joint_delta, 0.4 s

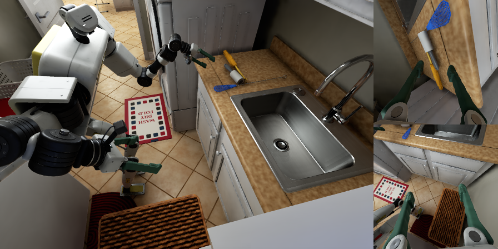R joints 110 123 -42 142 -62 36 -77, 340 -455 1191, 55 35 -76, 53 -85 0, 124. L joints 59 6 -14 117 9 -90 -109, 721 237 1065, 82 -2 -57, -51 44 -74, 68. Torso joints 422. Camera 437 -764 1686, 9 63 -77, 99 -15 -1

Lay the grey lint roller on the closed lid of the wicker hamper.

R501500499500500501500500 L641403588279537433531500
